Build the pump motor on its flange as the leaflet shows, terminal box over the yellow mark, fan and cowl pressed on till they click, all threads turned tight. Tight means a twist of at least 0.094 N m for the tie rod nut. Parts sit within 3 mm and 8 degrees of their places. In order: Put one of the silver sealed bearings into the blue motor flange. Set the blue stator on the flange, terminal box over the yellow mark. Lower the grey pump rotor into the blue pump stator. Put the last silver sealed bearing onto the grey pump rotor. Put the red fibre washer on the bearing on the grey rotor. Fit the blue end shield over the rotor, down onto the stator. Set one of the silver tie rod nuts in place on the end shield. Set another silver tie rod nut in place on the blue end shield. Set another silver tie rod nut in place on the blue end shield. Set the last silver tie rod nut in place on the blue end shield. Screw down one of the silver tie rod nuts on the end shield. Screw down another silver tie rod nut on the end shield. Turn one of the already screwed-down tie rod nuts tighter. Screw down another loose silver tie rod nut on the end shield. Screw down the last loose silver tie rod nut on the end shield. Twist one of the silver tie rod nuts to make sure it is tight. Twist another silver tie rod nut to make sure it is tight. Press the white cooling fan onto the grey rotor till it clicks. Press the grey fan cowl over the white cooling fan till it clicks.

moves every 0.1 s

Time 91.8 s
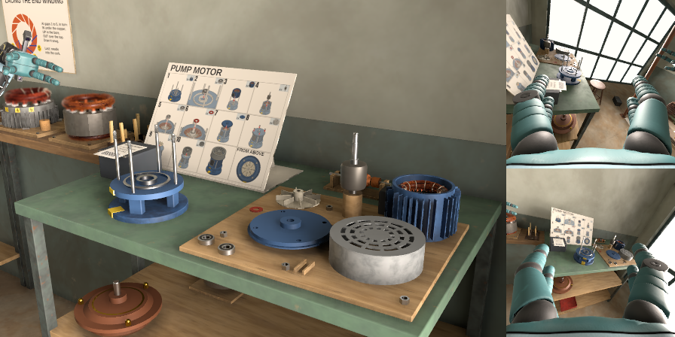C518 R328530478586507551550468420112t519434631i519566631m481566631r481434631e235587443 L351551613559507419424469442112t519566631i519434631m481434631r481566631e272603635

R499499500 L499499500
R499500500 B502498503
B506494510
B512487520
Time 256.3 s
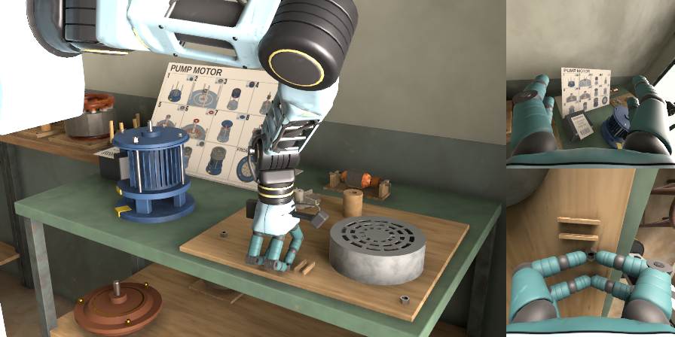C518 R506616460500600499454499411010t519487608i519513608m481507608r481493608e513512402 L369516583593507535535469412112t519566631i519434631m481434631r481566631e326568513

R499490500501487500500
R498492501500482500500
R497495503500478500500
R496496505500476500500
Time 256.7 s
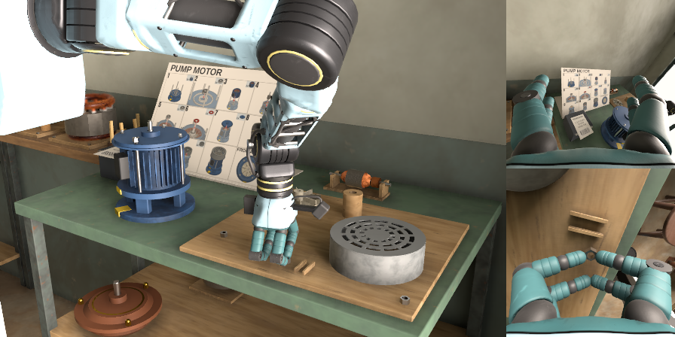C518 R506614460500600500471500404010t519487609i519513609m481507608r481493608e512512400 L369516583593507535535469412112t519566631i519434631m481434631r481566631e326568513

R495495506500476500500
R495495507500476500500
R494494507500477500500
R493493508500477500500
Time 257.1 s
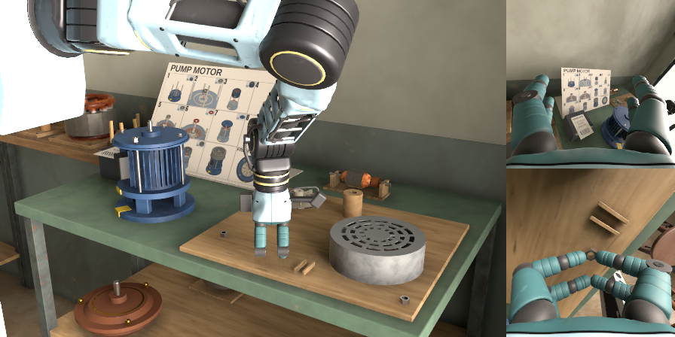C518 R505612462500600499497499400010t519487609i519513609m481507608r481493608e513512402 L370516583593507535535469412112t519566631i519434631m481434631r481566631e326568513

R493492510500477500500
R493492511500476500500
R493492511500476500500
R492492511500476500500
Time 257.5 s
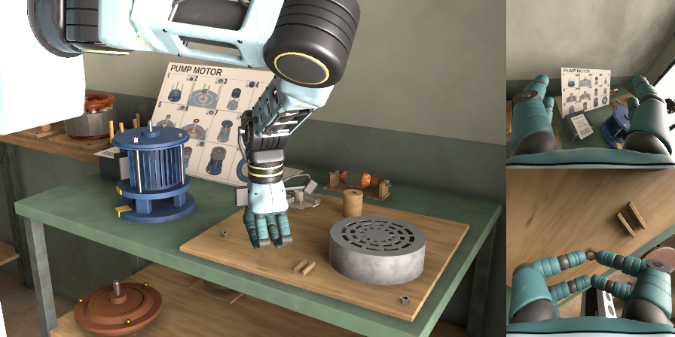C518 R502609466501600499528499404010t519487609i519513609m481507608r481493608e514512404 L370516583593507535535469412112t519566631i519434631m481434631r481566631e326568513

R492491511501477500500
R491491512501477501500
R491490512500477501500
R491490513500476500500
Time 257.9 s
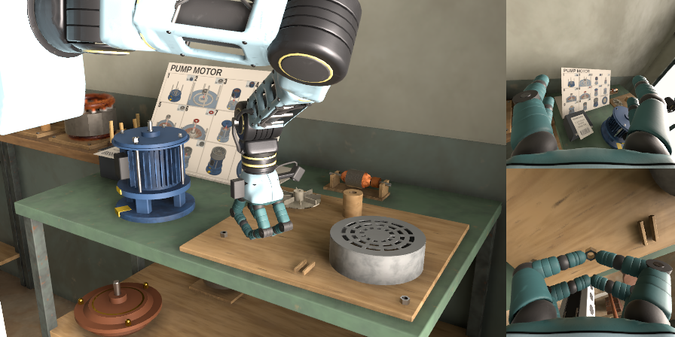C518 R500607470500600500551500414010t519487609i519513609m481507608r481493608e515512407 L369516583593507535535469412112t519566631i519434631m481434631r481566631e326568513

R492490513500476500500
R492490513500476500500
R491490513500477500500
R491490514500477500500
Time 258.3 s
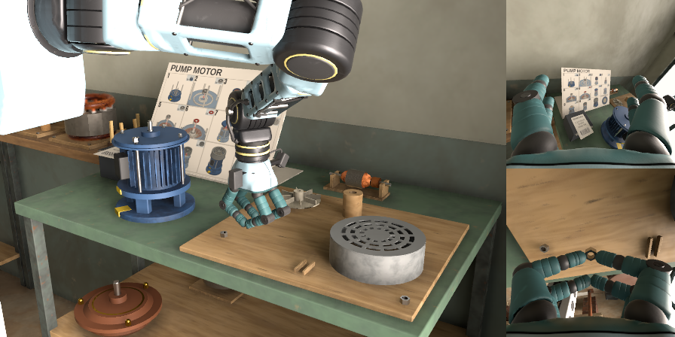C518 R497603475500600500576500435010t519487609i519513609m481507608r481493608e516512411 L370516583593507535535469412112t519566631i519434631m481434631r481566631e326568513

R491489514500477500500
R491489515501476500500
R490489515501476500500
R490489515500476500500
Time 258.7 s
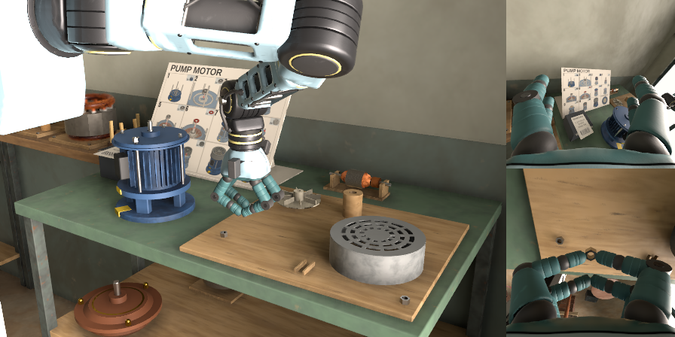C518 R494600480500600500590500456010t519487609i519513609m481507608r481493608e518512416 L370516583593507535535469412112t519566631i519434631m481434631r481566631e326568513

R490489515500477500500
R490489515500477500500
R490488516500477500500
R490488517500476500500e503494520
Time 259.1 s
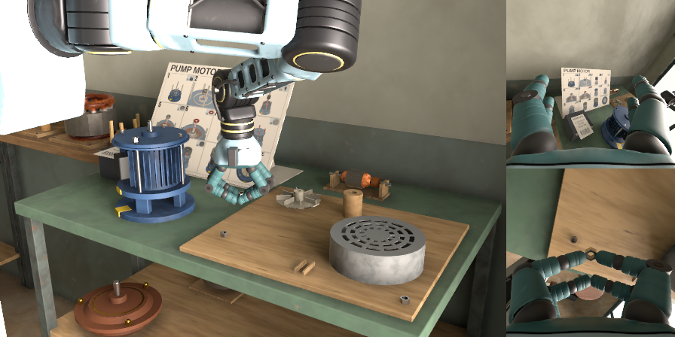C518 R491596486501600500599499483010t519487609i519513609m481507608r481493608e519511422 L369516583593507535535469412112t519566631i519434631m481434631r481566631e326568513

R490488517500476501500e502493522
R490488517500476501500
R489487517501477500500
R489487517501477500500
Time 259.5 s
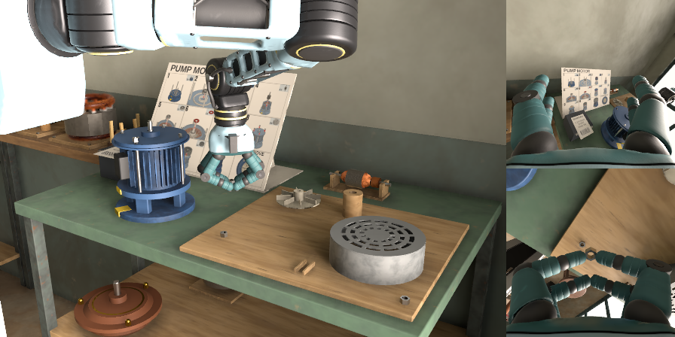C518 R487592492500600500599500512010t519487609i519513609m481507608r481493608e519509429 L369516583593507535535469412112t519566631i519434631m481434631r481566631e326568513

R488487518501477500500
R488487518500477500500
R488487518500476500500
R488487519500476500500
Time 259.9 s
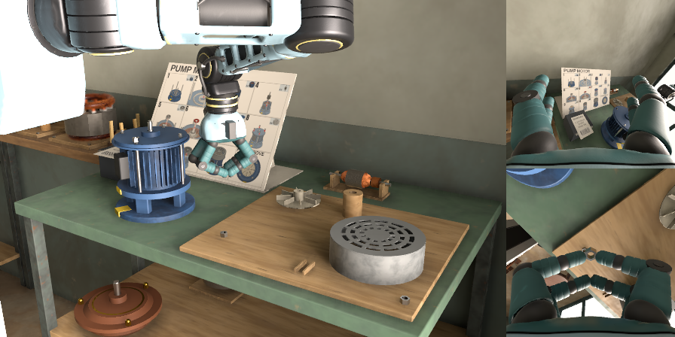C518 R483587499500600500590500543010t519487609i519513609m481507608r481493608e519508436 L369516583593507535535469412112t519566631i519434631m481434631r481566631e326568513

R488486519500476500500
R487486519500477500500
R487486519501477500500
R487487519501477501500
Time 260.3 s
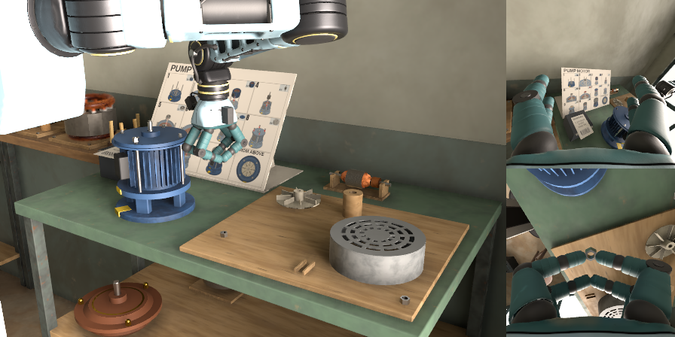C518 R478582506500600500575500567010t519487609i519513609m481507608r481493608e518506444 L369516583593507535535469412112t519566631i519434631m481434631r481566631e326568513

R487486519501476501500
R487486520500476500500
R487486519500476500500e492491524
R487487519500477500500
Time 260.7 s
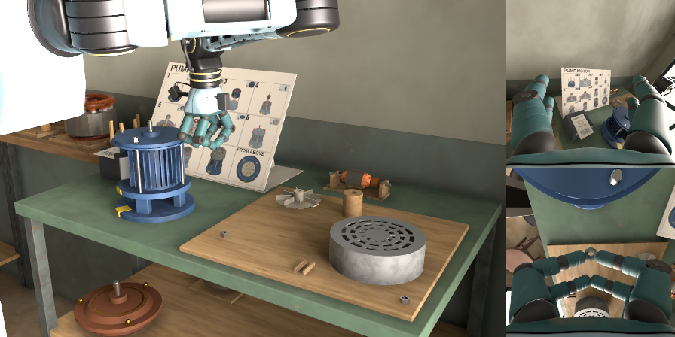C518 R474578513500600500555500583010t519487609i519513609m481507608r481493608e516504452 L369516583593507535535469412112t519566631i519434631m481434631r481566631e326568512

R487487519501477500500
R487487518501477500500
R488487517501476500500
R489488517500476500500
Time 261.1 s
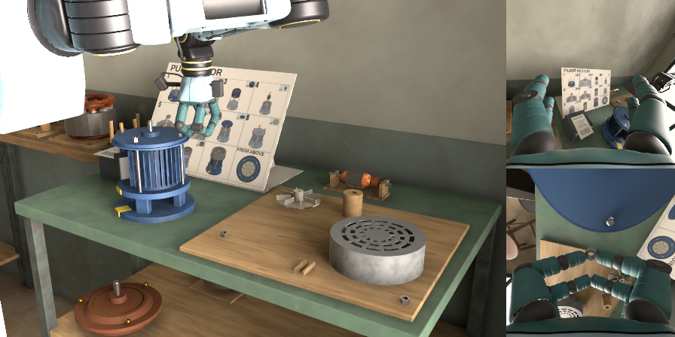C518 R470574520500600501530499595010t519487609i519513609m481507608r481493608e513502459 L369516583593507535535468412112t519566631i519434631m481434631r481566631e327568512

R489489516500477500500
R489490515500477500500
R490490513501477500500
R492492511501477500500
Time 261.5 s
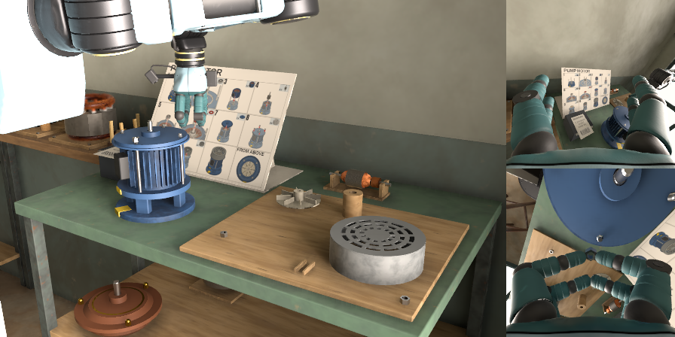C518 R465570526500600500498500600010t519487609i519513609m481507608r481493608e510501465 L369516583593507535535468412112t519566631i519434631m481434631r481566631e327568512

R493496510501483500500
R493500509500489500500
R495502506
hold
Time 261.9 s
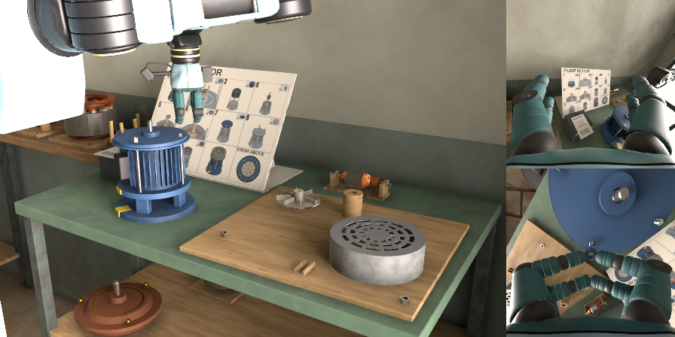C518 R463569529500600500482500598010t519487609i519513609m481507608r481493608e507501468 L369516583593507535535468412112t519566631i519434631m481434631r481566631e327568512

hold
hold
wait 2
R501499498
hold
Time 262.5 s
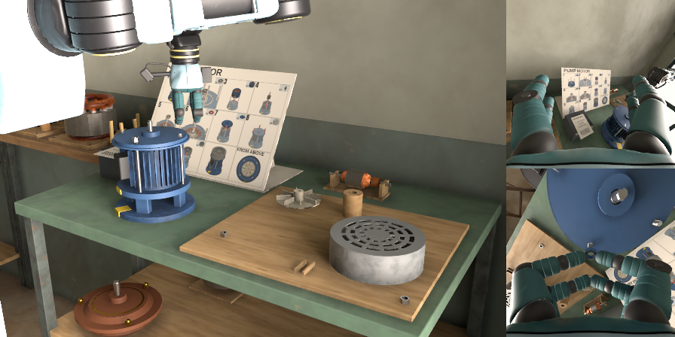C518 R463569530500600500482500598010t519487609i519513609m481507608r481493608e507501468 L369516583593507535535468412112t519566631i519434631m481434631r481566631e327568512

hold
hold
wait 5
R502508499
R503517499
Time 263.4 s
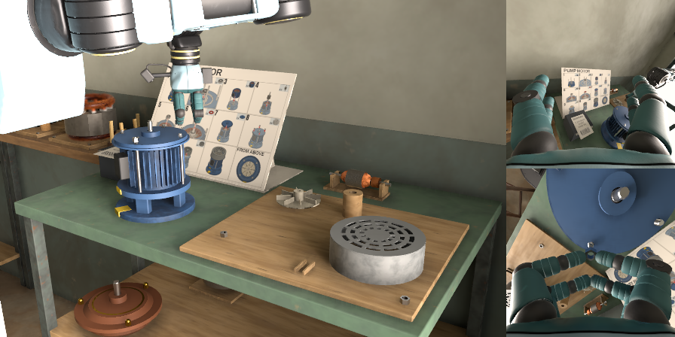C518 R463570530500600500482500598010t519487609i519513609m481507608r481493608e508501468 L369516583593507535535468412112t519566631i519434631m481434631r481566631e327568512

R502521499
R501519498
R500512498
hold
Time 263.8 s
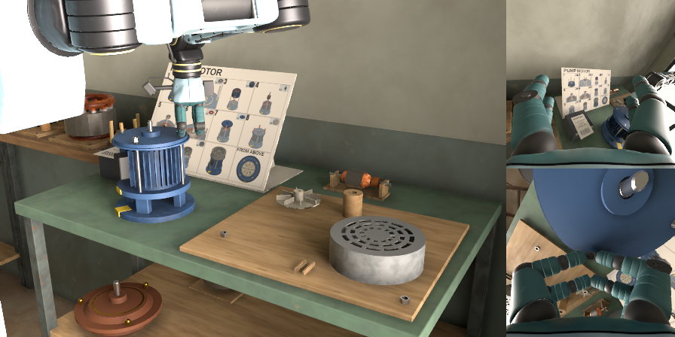C518 R464576530500600500482500598010t519487609i519513608m481507608r481493608e507504469 L369516583593507535535468412112t519566631i519434631m481434631r481566631e326568512

hold
hold
R501500498500503500500t500502499i500497499m500498499r500502499
R501499497500509500500t500504498i500495498m500495497r500504497
R501499495500521500500i500494497r500505497
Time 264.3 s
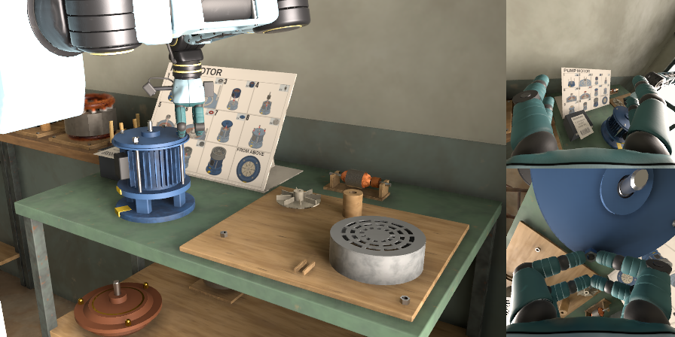C518 R464576530500600500484500599009t519488608i519513608m481506608r481493608e508505469 L369516583593507535535468412112t519566631i519434631m481434631r481566631e327568512

R500499492500533500500t500504498m500495497e501496498
R499499490500545499500r500505497
R498499489500552499500
R496499489500556500500
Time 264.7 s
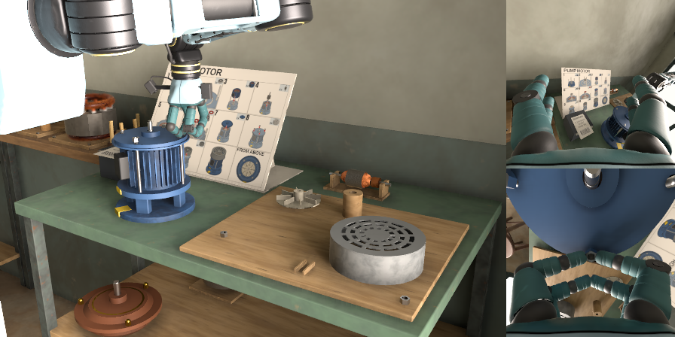C518 R464576528500600500525500597008t519489608i519513608m481506608r481494608e508503468 L369516583593507535535468412112t519566631i519434631m481434631r481566631e326568513

R495500490500557500500
R493500491500558500500
R492500492500556500500
R492499494501550500500
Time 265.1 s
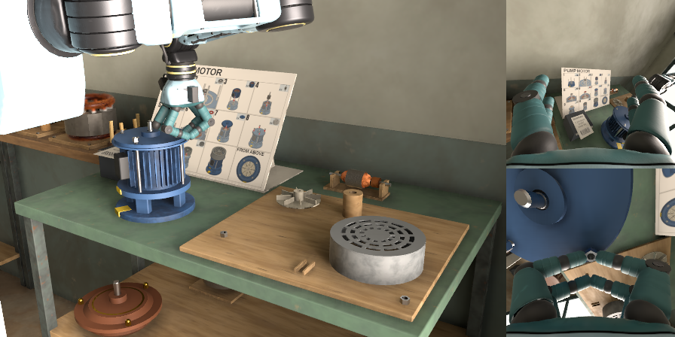C518 R461576524500600500585500552008t519489608i519513609m481506608r481494608e509504467 L369516583593507535535468412112t519566631i519434631m481434631r481566631e326568513

R494500495501541500500e499498501
R496500496500526500500
hold
R500499498
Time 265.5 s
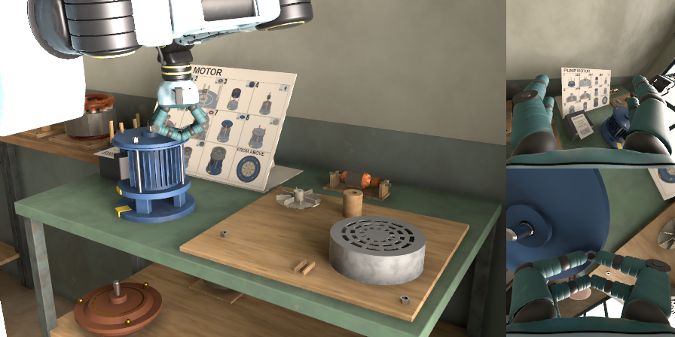C518 R459576524500600500598500517008t519488608i519513609m481506608r481494608e508503467 L369516583593507535535468412112t519566631i519434631m481434631r481566631e326568513

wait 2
Rt500502499i500497499m500498499r500502499
R500499498t500500499i500501500m500500501r500500501
R500498498t500498500i500502500m500502500r500498500
R500496498t500496500i500504500m500504500r500496500
R501486498t500491500i500509499m500512499r500488499
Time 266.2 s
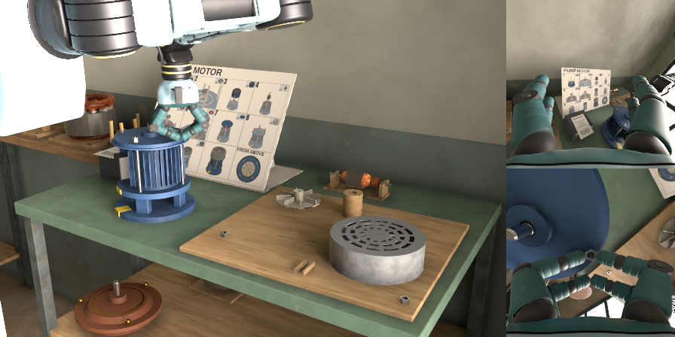C518 R459576523500600500599500517013t519486609i519515609m481508609r481492609e508503467 L369516583593507535535468412112t519566631i519434631m481434631r481566631e326568513

R502477498502500500500t500493500i500507500m500512500r500489500
R509479494507500498500t500497500i500503500
R517489488513501496500
R530505481518501495500i500499500r500498500
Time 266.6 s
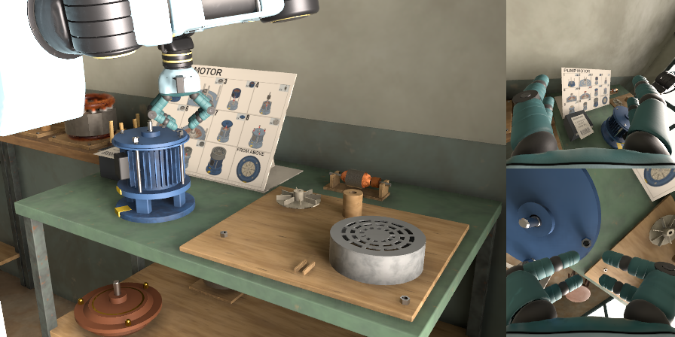C518 R462570522502600507599497517025t519480609i519521609m481519609r481481609e511500462 L369516583593507535535468412112t519566631i519434631m481434631r481566631e326568513

R539517476520501495500
R542531472516500496500
R539540469511500497500
R532546466503500499500e507516457
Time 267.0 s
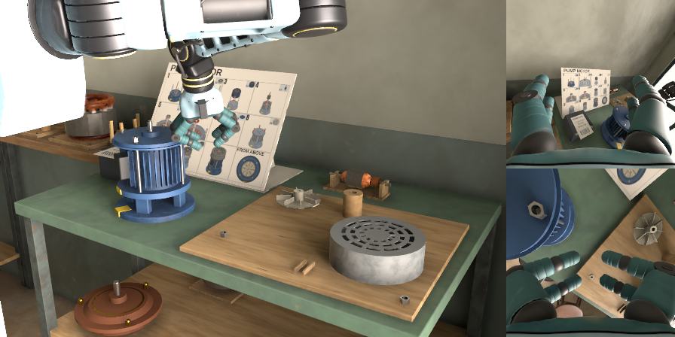C518 R476579514507596527598489515024t519480609i519520609m481520609r481480609e518505442 L369516583593507535535469412112t519566631i519434631m481434631r481566631e326568513

R524548462496500501500e503515468
R516547457489500503500
R509544453484501504500
R505536452482501505500
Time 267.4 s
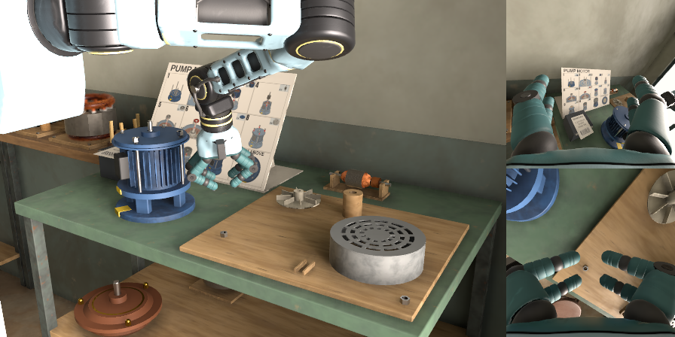C518 R483595500505598518599493515024t519480609i519520609m481520609r481480609e519510432 L369516583593507535535469412112t519566631i519434631m481434631r481566631e327568512

R502529454483501504500
R500524464487500503500
R499520475492500502500
R499513488
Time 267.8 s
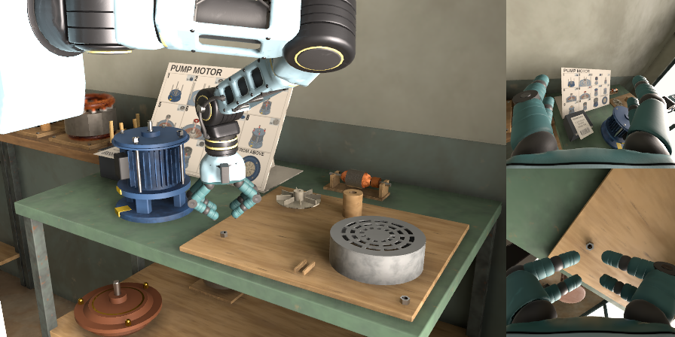C518 R483604487501600502599499515024t519480609i519520609m481520609r481480609e519513430 L369516583593507535535469412112t519566631i519434631m481434631r481566631e327568512

hold
R500501498
hold
hold
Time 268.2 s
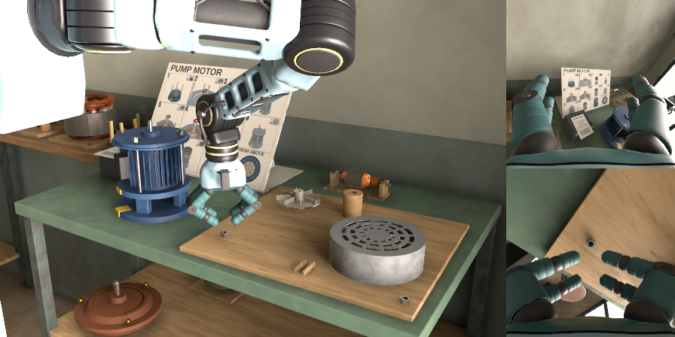C518 R483606485500600500599500515024t519480609i519520609m481520609r481480609e519513429 L369516583593507535535469412112t519566631i519434631m481434631r481566631e327568512

hold
hold
R499500500
R499500501
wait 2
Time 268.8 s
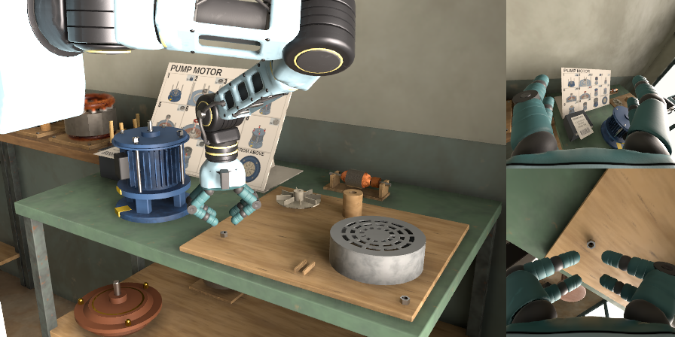C518 R483606486500600500599500515024t519480609i519520609m481520609r481480609e519513430 L369516583593507535535469412112t519566631i519434631m481434631r481566631e327568512

hold
R500506499500498500500
R500514499500496500500
R500521499500496500500
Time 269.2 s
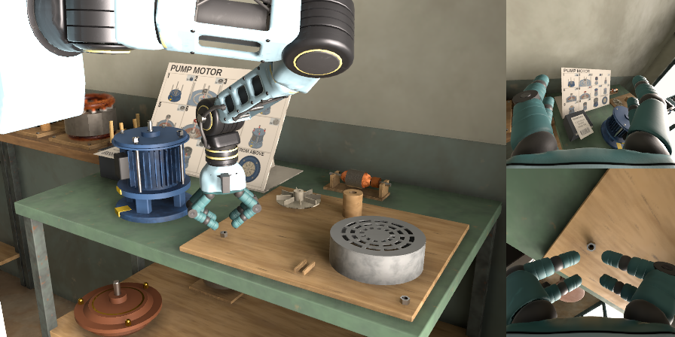C518 R483608486500600500599500517024t519480609i519520609m481520609r481480609e519514431 L369516583593507535535469412112t519566631i519434631m481434631r481566631e327568512

R500523499500497500500
R500521499
R500517498501499500500
R500510498
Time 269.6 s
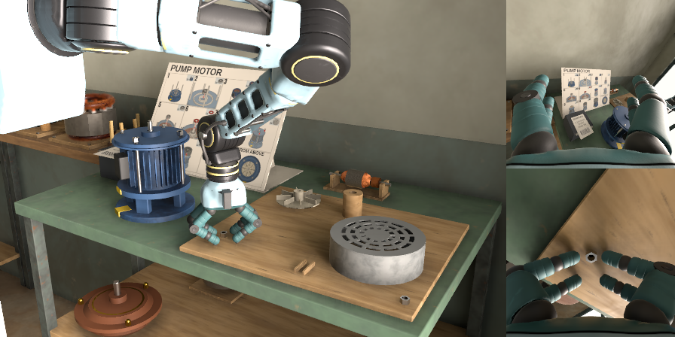C518 R483616486500600500598500520023t519480608i519520608m481520608r481480608e518517434 L369516583593507535535469412112t519566631i519434631m481434631r481566631e327568512

hold
Rt500499501i500500501m500501501r500500501
hold
Rr500499501
Rt500504501i500496501m500496501r500504501
hold
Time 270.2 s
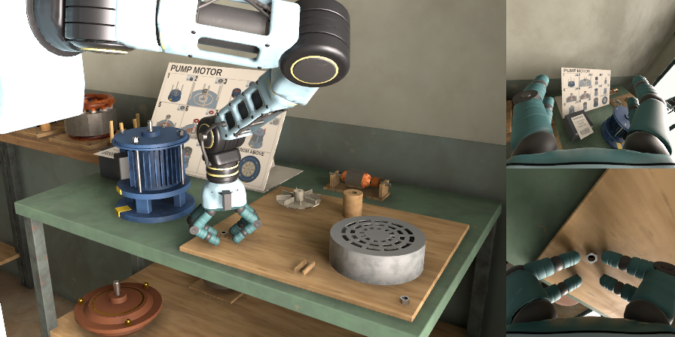C518 R483616486500600501598500520022t519481609i519519609m481519608r481481608e518517434 L369516583593507535535468412112t519566631i519434631m481434631r481566631e327568512

R500503499t500504501i500496501m500496501r500504501
Rt500505501i500495501m500496501r500504501
Rm500496501r500504501
Rt500505501i500495501m500496501r500504501
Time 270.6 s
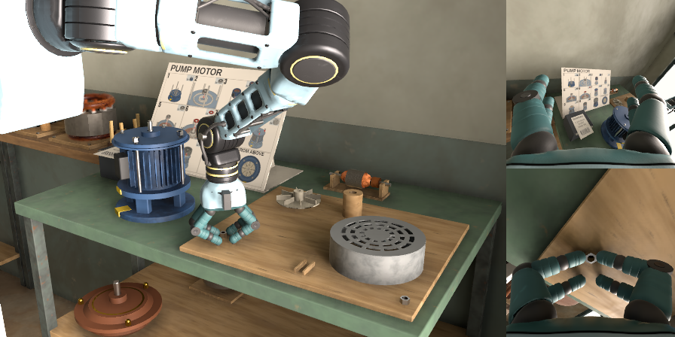C518 R483616486500600501598500520011t519487609i519514609m481514609r481486608e518517434 L369516583593507535535468412112t519566631i519434631m481434631r481566631e327568512

Rt500499500i500501500m500495500r500504500
Rm500495500r500505500
Rm500495500r500505500
Rm500496501r500504501
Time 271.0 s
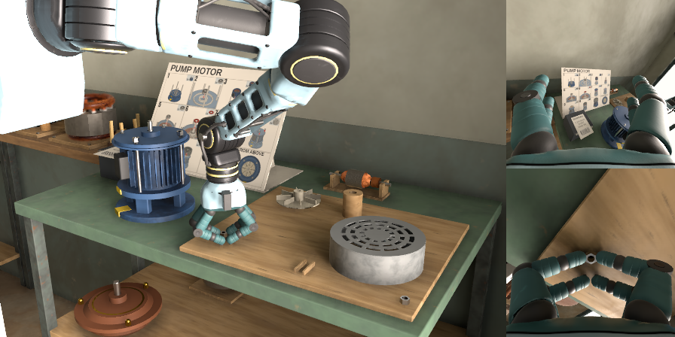C518 R483616486500600501598500520010t519487608i519514608m481508608r481492608e518517434 L369516583593507535535468412112t519566631i519434631m481434631r481566631e327568512

Rm500496501r500504501
Rt500501500i500499500m500500499r500500499
Ri500498499m500500499r500500499
Rr500501499
Ri500498500m500499500
Rr500501500
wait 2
R499492500499503500500
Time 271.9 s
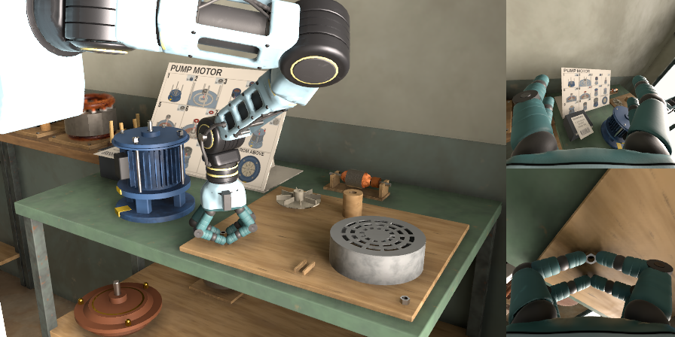C518 R483616486500600501598500520010t519488608i519514608m481507608r481493608e518517434 L369516583593507535535469412112t519566631i519434631m481434631r481566631e327568512

R497481503499507500500
R490464511500511500500
R483452518500514500500
R476445522500515500500i500498499
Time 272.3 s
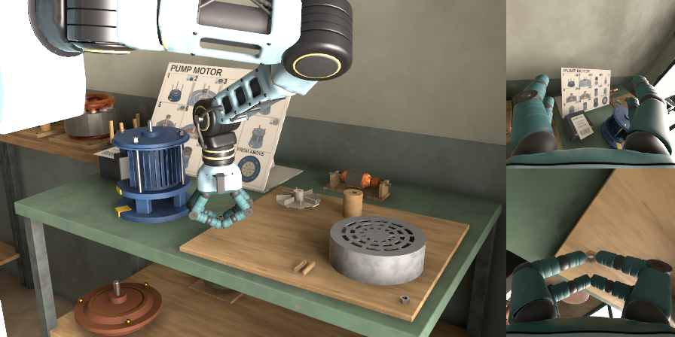C518 R480607489500600500600500509010t519487608i519514608m481507608r481493608e519515434 L370516583593507535535469412112t519566631i519434631m481434631r481566631e327568512

R472443524500516500500
R469443524500516500500
R465444524500516500500e496480535
R460448523500516500500
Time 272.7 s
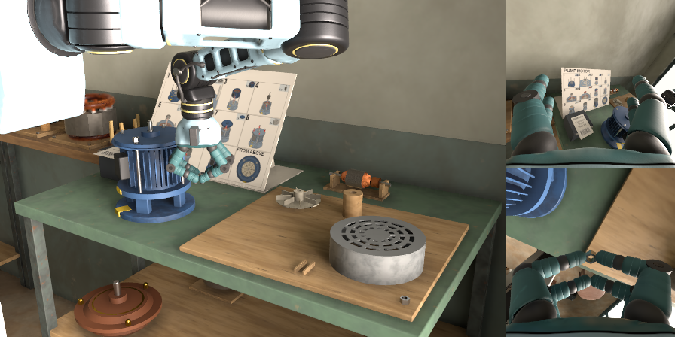C518 R472589496500600501600500492010t519487608i519513608m481507608r481493608e518509442 L369516583593507535535469412112t519566631i519434631m481434631r481566631e326568512

R456452524500517500500
R450460526499519500500
R446468529500520500500
R444478534500520500500
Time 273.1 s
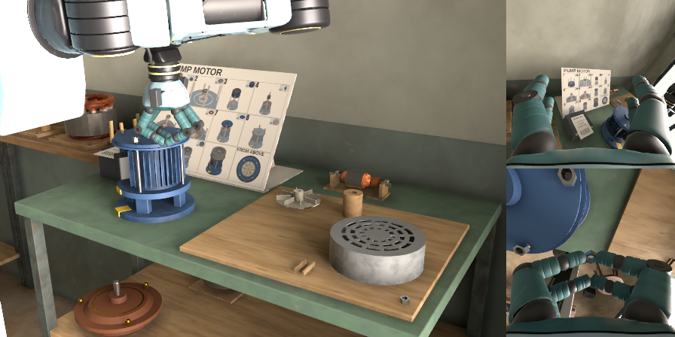C518 R454572507501600500595499469010t519487608i519513608m481507608r481493608e512504460 L369516583593507535536469412112t519566631i519434631m481434631r481566631e326568513

R444486537500519501500
R446491541501518501500
R448494544501517501500
R454495543501516500500
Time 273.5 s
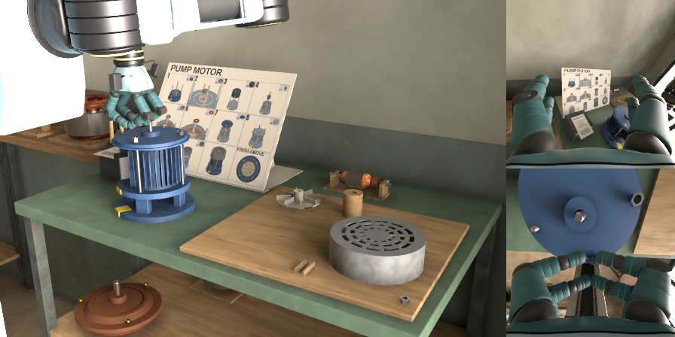C518 R435568521501600499586499448010t519487608i519513608m481507608r481493608e498503480 L369516583593507535536468412112t519566631i519434631m481434631r481566631e326568513

R460496540501515500500
R471500531502512500500
R481504521502507501500
R492505511502503501500
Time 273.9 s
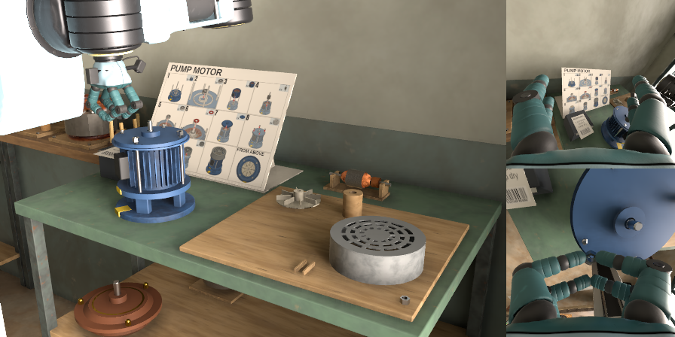C518 R423568533501600499577498436010t519487608i519513608m481507608r481493608e485504490 L369516583593507535535468412112t519566631i519434631m481434631r481566631e326568513

R498503504
hold
hold
hold
hold
